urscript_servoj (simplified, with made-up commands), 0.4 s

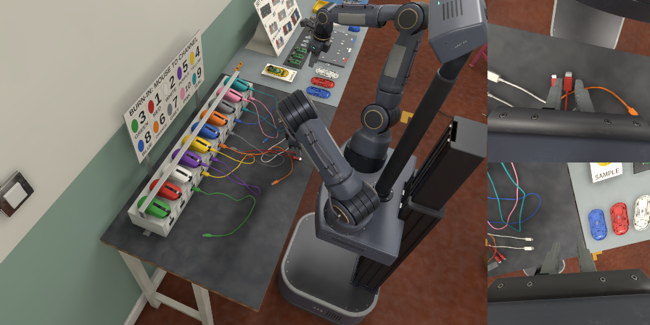R joints 22 4 -1 99 -19 66 -8, 381 -415 238, 8 -2 -100, -17 -99 0, 26. L joints -29 54 18 103 -26 49 -107, 305 -84 50, -21 -2 -98, -12 99 0, 19. Torso joints 499. Base. Camera 151 875 1187, 23 -57 -79, -91 -40 2
right: servoj([0.3806, 0.0619, -0.0097, 1.7238, -0.3330, 1.1517, -0.1327])
right: rq_move(195)
left: servoj([-0.5118, 0.9420, 0.3090, 1.8046, -0.4493, 0.8625, -1.8719])
left: rq_move(210)
set_torso([0.499])
set_base([0.000, 0.000, 0.0000])

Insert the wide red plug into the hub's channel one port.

right: servoj([0.3801, 0.0620, -0.0094, 1.7240, -0.3334, 1.1514, -0.1317])
left: servoj([-0.5193, 1.0160, 0.2738, 1.8253, -0.4942, 0.7598, -1.8438])
set_base([0.000, 0.000, 0.0001])
